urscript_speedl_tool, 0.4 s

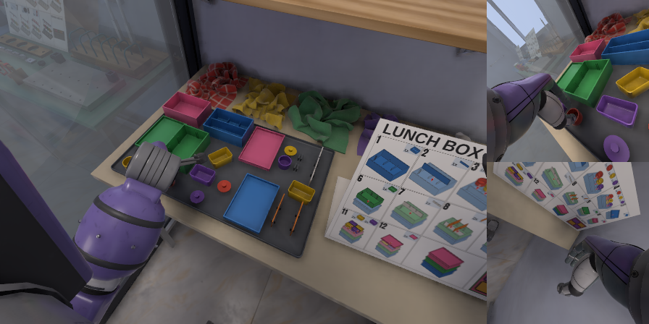R 327 285 -8, -9 55 -83, 68 64 36, 46, tips 15 16 124, 21 78 125, 4 78 125, -12 79 122. L -196 500 332, -5 100 8, 50 10 -86, 6, tips 15 -31 123, 16 -61 124, 7 -43 74, -10 -40 66. Base. Head 24 54. Camera 567, 0 81 59, 100 0 0

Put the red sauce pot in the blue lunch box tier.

speedl(in_tool([0.000, 0.000, 0.000, 0.00, 0.00, 0.00]), a=5) # right
rq_move(133) # right
set_thumb([0.000, 0.000, 0.000]) # right
set_index([0.000, 0.000, 0.000]) # right
set_middle([0.000, 0.000, 0.000]) # right
set_ring([0.000, 0.000, 0.000]) # right
speedl(in_tool([-0.027, 0.015, 0.029, -0.01, 0.01, -0.12]), a=5) # left
rq_move(232) # left
set_thumb([0.000, 0.012, 0.003]) # left
set_index([-0.003, -0.016, 0.004]) # left
set_middle([0.000, 0.000, 0.004]) # left
set_ring([0.000, 0.003, 0.002]) # left
set_base([0.000, 0.000, 0.000])
set_head([0.00, 0.00])
